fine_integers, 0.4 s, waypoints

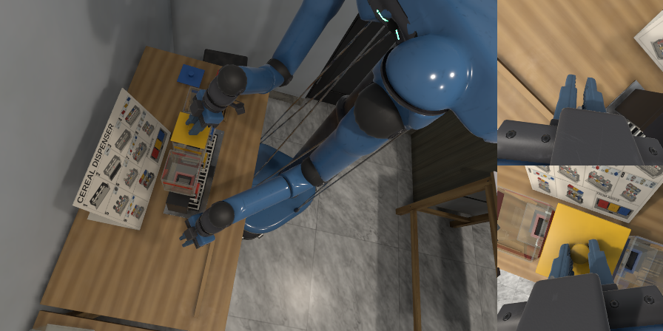R 450 76 366, 43 13 -90, 27 -96 0, 24. L 468 384 143, 46 20 -87, 40 -92 0, 14. Base. Camera 450 506 1179, -19 -35 -92, -98 6 18
44996,7600,36605,-29667,-4117,-6931,2399,46826,38365,14345,-28760,-5948,-7647,1352,0,0,0

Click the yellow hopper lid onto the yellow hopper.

44898,7651,36011,-29792,-4108,-6955,0,46805,38377,14341,-28763,-5950,-7650,1352,-4,1,-2
